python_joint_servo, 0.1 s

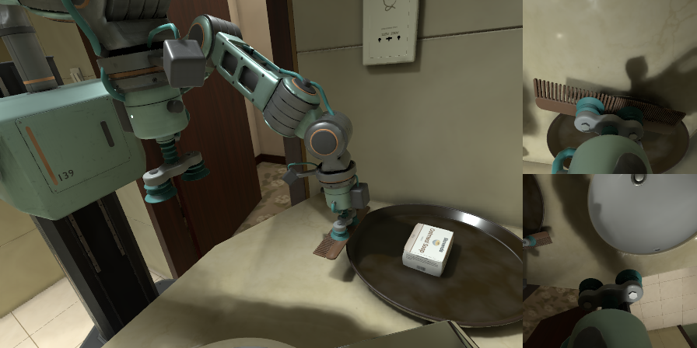R joints 142 -7 17 69 15 -72 3, 625 -105 272, 0 0 -100, 0 -100 0, 40. L joints 115 -2 21 61 27 -44 -14, 709 156 50, 14 0 -99, 4 100 0, 0. Torso joints 575. Camera 875 -270 403, -57 70 -43, 81 57 -15
right.servo_j([2.475, -0.130, 0.296, 1.204, 0.269, -1.253, 0.057])
right.gripper.move(0.040)
left.servo_j([2.009, -0.030, 0.367, 1.066, 0.479, -0.761, -0.239])
left.gripper.move(0.000)
torso.move(0.575)

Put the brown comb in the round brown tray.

right.servo_j([2.474, -0.130, 0.296, 1.203, 0.269, -1.254, 0.056])
left.servo_j([1.906, -0.035, 0.293, 0.843, 0.431, -0.863, -0.302])
